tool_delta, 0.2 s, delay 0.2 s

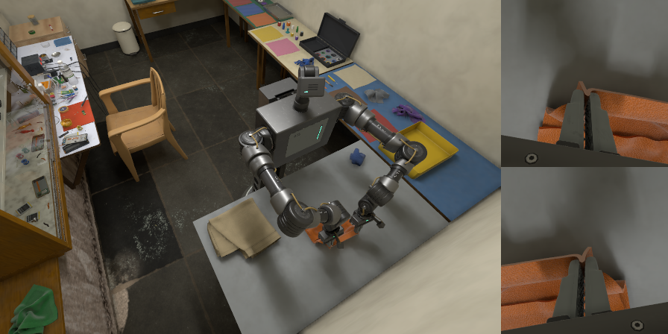R 400 1189 360, 18 96 -19, -89 8 -45, 4. L 552 1190 428, 3 96 -26, -91 -8 -41, 4. Base. Camera 2038, 1 83 56, 100 -1 0

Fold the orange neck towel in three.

R469499480504519498496 L467502479496520502496 B500500500
